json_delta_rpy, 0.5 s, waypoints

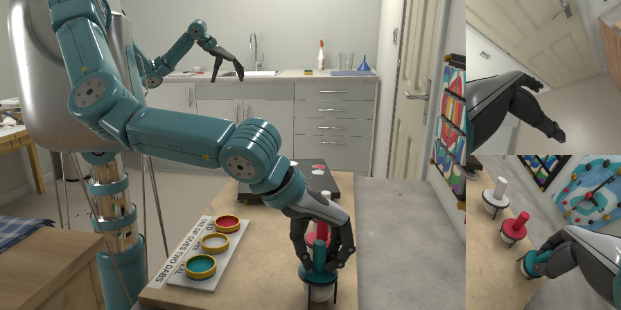R 426 -661 92, 0 0 -100, 100 -9 0, 15, tips 15 30 124, 21 61 125, 4 60 125. L 454 337 268, 0 0 -100, -100 0 0, 96, tips 15 12 123, 21 -106 124, 4 -106 125. Base. Camera 223 -1107 432, 16 94 -32, 98 -18 -4

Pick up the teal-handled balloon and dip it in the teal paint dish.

{"right": {"position": {"x": -10.7, "y": 6.6, "z": 53.4}, "rotation": {"roll": -0.2, "pitch": -0.3, "yaw": 0.5}, "grip": 0.13, "thumb": {"thumb_x": 0.1, "thumb_y": 2.1, "thumb_z": -0.5}, "index": {"index_x": -0.1, "index_y": -1.3, "index_z": -0.4}, "middle": {"middle_x": 0.1, "middle_y": -0.2, "middle_z": -0.2}}, "base": {"forward": 0.1, "left": -0.2, "turn_left": 0.0}}
